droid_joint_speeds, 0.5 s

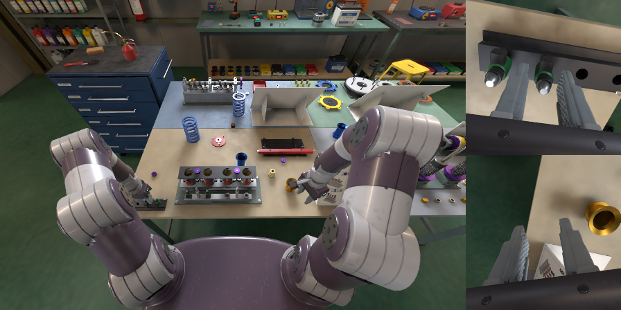R joints 20 6 41 112 0 21 45, 327 -288 937, 0 0 -100, 91 41 0, 38. L joints 36 38 38 87 0 17 -36, 363 407 814, 0 0 -100, 1 100 0, 35. Torso joints 736. Base. Head 0 52. Camera 17 1 1604, 61 0 -79, 0 -100 0

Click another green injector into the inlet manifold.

[0.00, 0.00, 0.00, 0.00, 0.00, 0.00, 0.00, 0.60, 0.00, 0.07, 0.01, -0.05, 0.00, -0.03, 0.00, 0.63, 0.000, 0.000, 0.000, 0.000, 0.00, 0.00]
